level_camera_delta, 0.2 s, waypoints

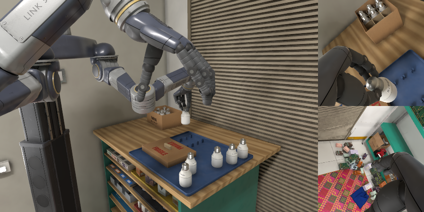R 20 75 360, 0 100 0, 98 0 -21, 96, tips 15 -12 123, 21 106 124, 4 106 125, -13 107 122, -28 104 102. L 129 295 1073, 7 100 3, 47 0 -88, 19, tips 15 -30 124, 24 -63 125, 6 -64 125, -10 -43 56, -22 -42 51. Base. Camera 510, -1 25 97, 100 4 0

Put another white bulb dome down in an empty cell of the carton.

R500500500500500500500 L487501598501499500486t500492498i499504499m500505499r500501501l501501501 B500500500
